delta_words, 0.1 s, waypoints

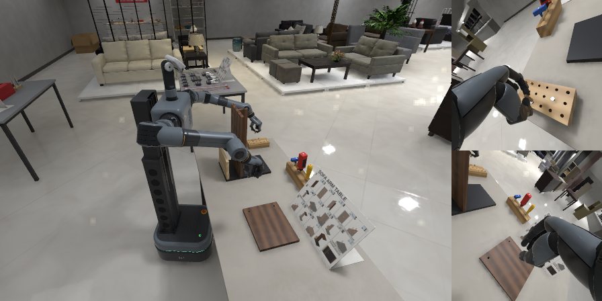R 116 734 885, 1 100 -1, 83 0 56, 10, tips 17 33 123, 25 60 125, 6 60 125, -14 61 121. L 240 959 1708, -1 100 0, -88 -1 47, 0, tips 17 -35 107, 25 -54 109, 6 -45 66, -13 -41 58. Base. Camera 1799, -1 56 83, 100 1 0

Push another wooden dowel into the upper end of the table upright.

R right 0 close 1t500501501i500500500m500500500r500500500 L left 12 up 43 near 15 cw 5t501497499i500502499m500500500r500500500 B500500500
